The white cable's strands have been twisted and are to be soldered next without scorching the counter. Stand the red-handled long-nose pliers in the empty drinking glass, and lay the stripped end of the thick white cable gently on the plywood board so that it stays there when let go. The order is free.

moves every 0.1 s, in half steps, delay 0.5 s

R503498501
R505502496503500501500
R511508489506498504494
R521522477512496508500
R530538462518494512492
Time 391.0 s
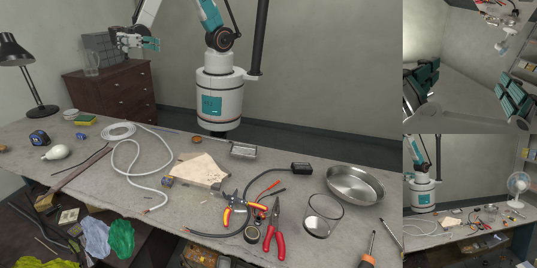C532 R443527458565507424575509565120e474441532

R541556447526490517500
R550572437534488525490
R558582436538486534500
R562588440538482541487
R562594445538478552500
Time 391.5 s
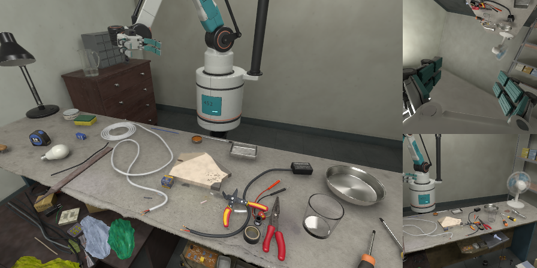C532 R446532454566515426573508567112e475441531

R558594446538474562485
R551584449535470570500
R539570452528466575486
R518554443522464577500
R494538427517462579490
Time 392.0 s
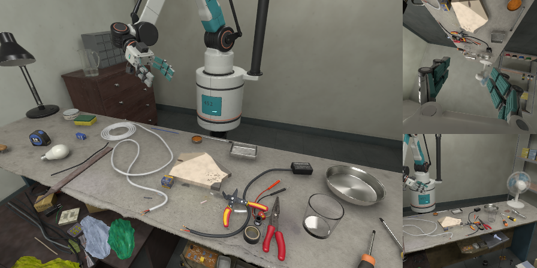C532 R460554437565556448561504579087e482440521

R476524413510466574500
R464516405505470565492
R458510401502474558500
R459506398501476551492
R467500392499476550500
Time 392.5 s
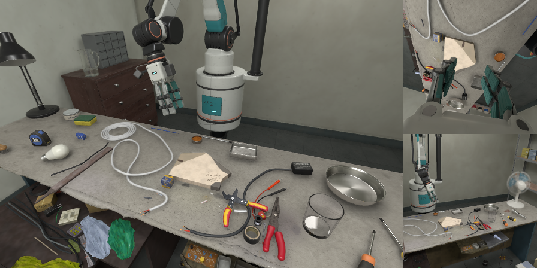C532 R470575421520597484526511596060e498440509

R476496387497474551493
R488490384499474550500
R499486386498474548495
R507484400496476545500
R512484418497478536500
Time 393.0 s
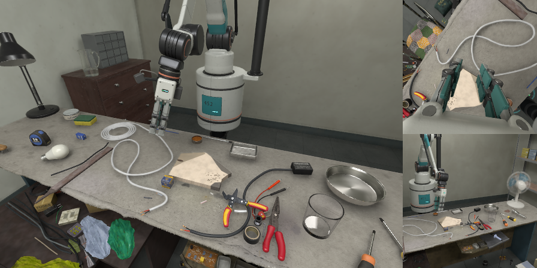C532 R460579393467594486492512599040e505448491

R511488442497484525500
R508492467498490516500
R503494486497494508500
R499496496497498503500
hold
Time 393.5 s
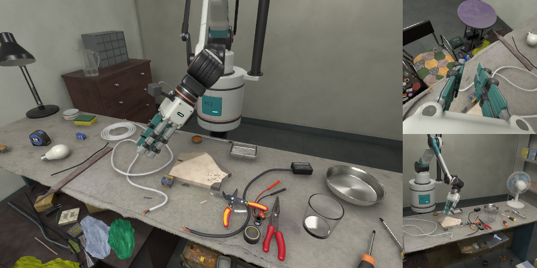C532 R460576362435571473464503593029e512462474

R499498503
hold
hold
hold
R496496506
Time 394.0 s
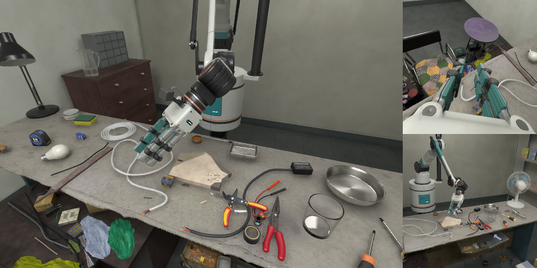C532 R462575354430563467458500591029e515467469

R496494506
hold
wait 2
R499500503
R499508503e498516494
R499520503e499530496
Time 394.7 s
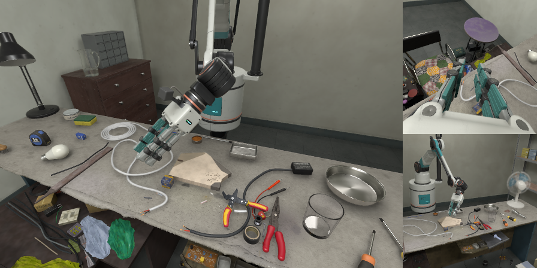C532 R462575355430563467458500591029e515467469

R499532503e499542496
R499540503e500548494
R499546503e499550492
R499538503e500546494
R499536503e499544496
R500534504e499544496
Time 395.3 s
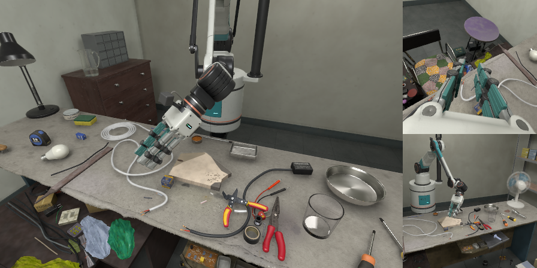C532 R462579355430563467458500591029e514469469

R499534503e499544496
R499532503e499544496
R499538503e499546496
R499536503e500544496
R499534503e500542496
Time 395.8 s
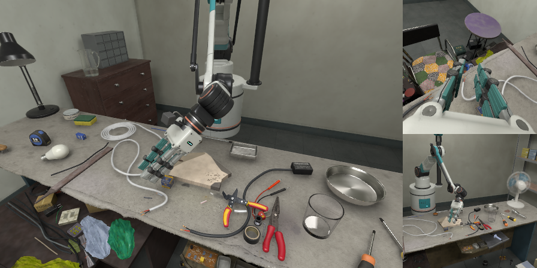C532 R462591355430563467458500591029e514481469

R499532503e499542496
R501532502e499542498
R501532502e499542498
R499532503e499542496
R499532503e499542498
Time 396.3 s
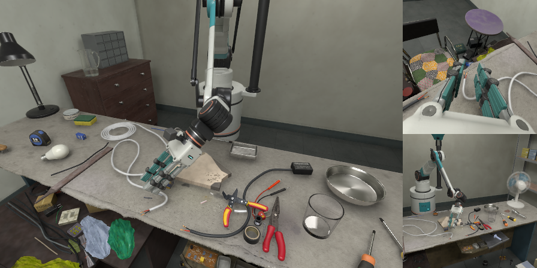C532 R462602355430563467458500591029e514492468

R499524503e500538500
R499512503e501528502
hold
hold
hold
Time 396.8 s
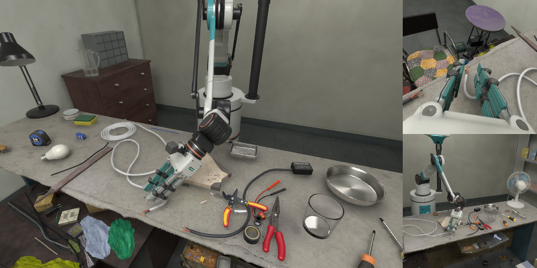C532 R462612355430563467458500591029e514502469

hold
hold
R501500502
R501504502500502500500
R498506501500504500500
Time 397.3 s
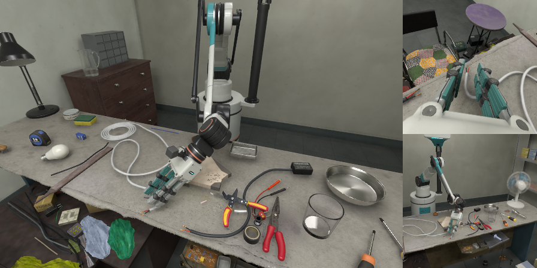C532 R462614355430563467458500591029e514507470

R497506499500504500500
R498506501500504500500
R498506501499506498500
R498506501
R498506501500504500500
R498506501
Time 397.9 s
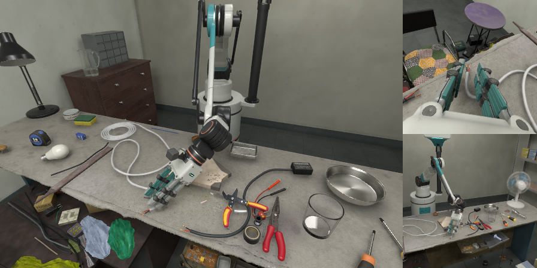C532 R462616354429563469459500591029e515508469

R498506501
R499506503
R500508504
R499508503
R499508503
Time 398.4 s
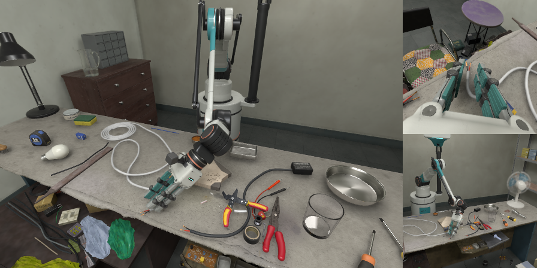C532 R461619354428563471463500593029e515510467

R499496503
hold
hold
hold
hold
